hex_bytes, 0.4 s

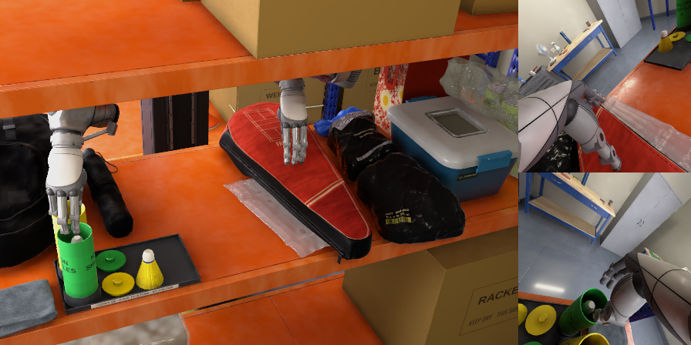R -337 841 1067, 0 100 -7, 3 -7 -100, 50, tips 13 17 134, 25 83 136, 6 84 136, -11 43 71. L 117 877 1454, 0 100 0, -15 0 99, 104, tips 9 10 133, 25 -112 135, 6 -113 135, -11 -113 131. Base. Camera 1064, 3 55 83, 100 -5 0

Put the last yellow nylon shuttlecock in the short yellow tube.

BAA67D807800800800840800800800800800800800800800800800800800800800800800800000800800800800800800800800800800800800800800800
